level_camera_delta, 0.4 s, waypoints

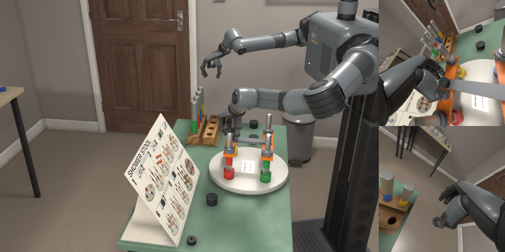R 95 682 1870, 0 100 1, -93 0 38, 49, tips 17 14 124, 26 79 124, 6 80 125, -13 41 67. L 148 740 1353, 2 100 -1, 45 -2 -89, 41, tips 16 -18 123, 26 -76 125, 6 -75 125, -13 -41 66. Base. Camera 916, -1 46 89, 100 3 0

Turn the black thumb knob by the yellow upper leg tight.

R500500500500500500499t500500500i500500500m500500500r500500500 L501499503499416502499t500501500i500500500m500500500r500500500 B500500500
